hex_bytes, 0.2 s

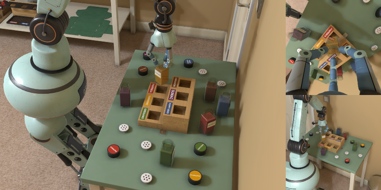R 76 775 1052, 0 100 1, 100 0 -1, 30, tips 0 -24 146, 20 12 146, -19 11 146. Base. Camera 954, 0 67 74, 100 0 0

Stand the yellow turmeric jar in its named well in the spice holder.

67D7CE7FB8127F2CEEE39800800800800800800800800800800800800
